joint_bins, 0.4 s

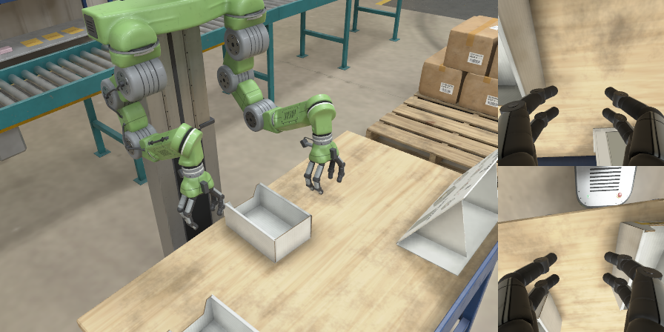R joints -1 -59 66 113 120 147 32, 313 -196 956, 14 0 -99, 2 100 0, 70, tips 19 -43 145, 18 43 145, -18 43 145, -18 -44 145. L joints -3 -27 68 81 119 148 31, 457 182 956, 15 0 -99, 1 100 0, 70, tips 19 43 145, 18 -43 145, -18 -43 145, -18 43 145. Torso joints 745. Base. Camera 1193 -727 1839, -64 52 -57, 66 75 -5

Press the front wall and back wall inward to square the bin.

done
